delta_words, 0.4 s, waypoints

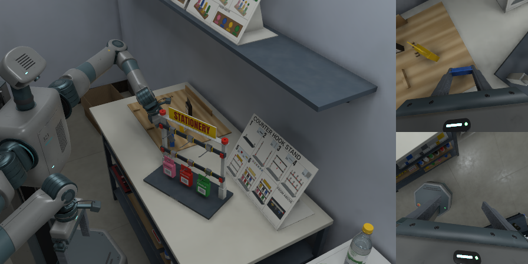R -362 985 724, 0 100 0, -12 0 -99, 128. L -135 1174 1542, 41 91 7, 17 0 -99, 55. Base. Camera 1999, 0 60 80, 100 0 0

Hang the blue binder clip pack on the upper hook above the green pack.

R right 0 tipaway 0 L left 31 up 152 near 12 tipaway 7 ccw 11 tipleft 8 close 2 B500500500
